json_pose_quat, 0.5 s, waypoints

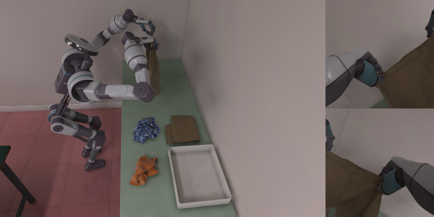R 669 -101 534, 53 5 -85, 85 -7 52, 0, tips 22 53 151, 29 72 155, 6 68 153. L 759 180 529, 39 -35 -85, -75 41 -52, 0, tips 23 -52 151, 29 -71 155, 6 -67 152. Base. Camera 30 -1538 1371, 34 64 -69, 91 -42 6
{"right": {"position": [0.669, -0.101, 0.534], "rotation": [0.170, 0.700, 0.659, 0.216], "gripper": 0.000, "thumb": [0.022, 0.053, 0.151], "index": [0.029, 0.072, 0.155], "middle": [0.006, 0.068, 0.153]}, "left": {"position": [0.759, 0.180, 0.529], "rotation": [0.087, -0.474, 0.836, -0.260], "gripper": 0.000, "thumb": [0.023, -0.052, 0.151], "index": [0.029, -0.071, 0.155], "middle": [0.006, -0.067, 0.152]}, "base": [0.000, 0.000, 0.000]}

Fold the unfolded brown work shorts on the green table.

{"right": {"position": [0.652, -0.099, 0.535], "rotation": [0.157, 0.705, 0.658, 0.211], "thumb": [0.024, 0.070, 0.144], "index": [0.029, 0.056, 0.148], "middle": [0.007, 0.065, 0.151]}, "left": {"position": [0.741, 0.179, 0.530], "rotation": [0.085, -0.478, 0.838, -0.248], "thumb": [0.024, -0.069, 0.144], "index": [0.029, -0.055, 0.148], "middle": [0.007, -0.064, 0.150]}}
